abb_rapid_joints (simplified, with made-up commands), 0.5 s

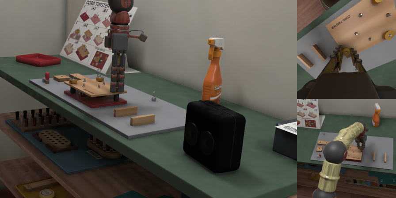R joints 1 16 27 82 0 54 -163, 642 -13 81, 0 -1 -100, 31 95 -1, 27. Torso joints 295. Base. Camera 68 -1362 435, 44 86 -26, 89 -44 7
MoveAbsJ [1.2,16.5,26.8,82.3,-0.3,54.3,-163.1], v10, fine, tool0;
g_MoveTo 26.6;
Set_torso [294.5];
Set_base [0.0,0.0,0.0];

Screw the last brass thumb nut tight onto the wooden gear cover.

MoveAbsJ [1.2,16.7,26.8,82.1,-0.2,54.6,-134.4], v10, fine, tool0;
g_MoveTo 18.3;
Set_base [0.2,0.0,0.0];
